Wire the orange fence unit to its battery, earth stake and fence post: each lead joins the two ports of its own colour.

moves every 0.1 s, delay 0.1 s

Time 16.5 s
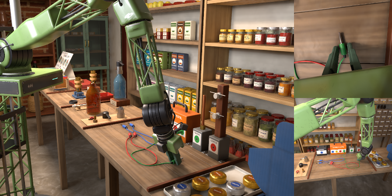C514 R530628498532591528566500425026e476462503

hold
hold
hold
hold
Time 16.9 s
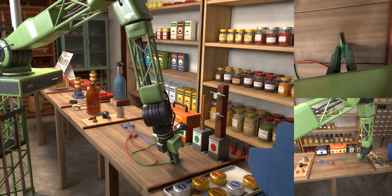C514 R530628498532591528566500425014e476462503

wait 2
R500495500
R500488501
R503479506500501500500
R507475513500503500500
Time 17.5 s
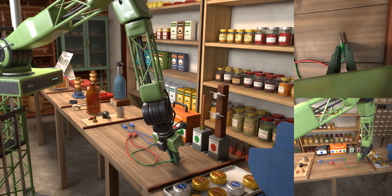C514 R530626499532591528566500425013e475460503

R514478525500506500500
R519485534500508500500
R521494538500509500500
R519500535500509500500
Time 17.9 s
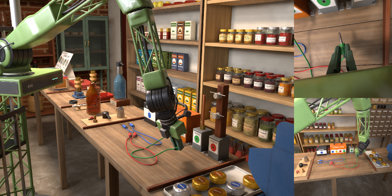C514 R536617508534591525560500420013e477452513

R515503526500507500500
R510503517500504500500
R505501509500502500500
R502501504
